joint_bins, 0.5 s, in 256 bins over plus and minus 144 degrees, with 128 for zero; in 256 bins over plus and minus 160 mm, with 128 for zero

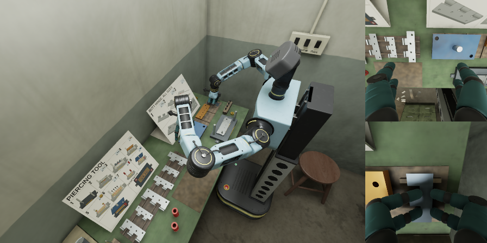R joints 88 56 -111 104 -97 68 -41, 452 -257 3, 0 0 -100, 0 -100 0, 11, tips 19 -13 109, 19 14 109, -19 14 109, -19 -14 109. L joints 113 61 -100 115 -76 94 -37, 424 236 221, 0 0 -100, 0 -100 0, 112, tips 19 66 131, 19 -66 131, -19 -66 131, -19 66 131. Torso joints 650. Base. Camera 84 742 1002, 37 -54 -75, -87 -49 -8

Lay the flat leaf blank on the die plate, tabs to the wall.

129 128 128 129 128 129 128 0 128 129 127 128 126 126 128 127 126 128 130 126 128 128 128 128 128 128 128 255 128 128 128 128 128 128 128 128 128 128 128 128 128 128 128 128
